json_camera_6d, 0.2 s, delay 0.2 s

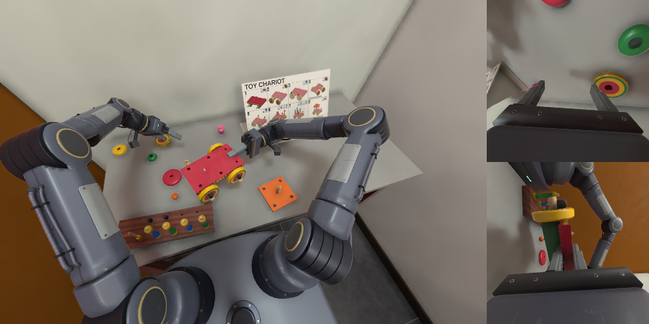R -43 -20 653, -80 50 -34, 2 -55 -84, 17. L -317 -107 792, 45 26 85, -88 -2 48, 90. Base. Camera 669, 0 -57 -82
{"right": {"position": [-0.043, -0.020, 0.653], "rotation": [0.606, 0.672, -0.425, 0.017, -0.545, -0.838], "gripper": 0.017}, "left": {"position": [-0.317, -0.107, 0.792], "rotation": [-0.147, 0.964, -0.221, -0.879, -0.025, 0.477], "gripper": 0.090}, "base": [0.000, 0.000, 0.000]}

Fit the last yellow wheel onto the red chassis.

{"right": {"position": [-0.043, -0.021, 0.652], "rotation": [0.606, 0.672, -0.426, 0.029, -0.554, -0.832], "gripper": 0.007}, "left": {"position": [-0.381, -0.125, 0.832], "rotation": [-0.260, 0.963, -0.068, -0.948, -0.242, 0.206], "gripper": 0.091}, "base": [0.000, 0.000, -0.001]}
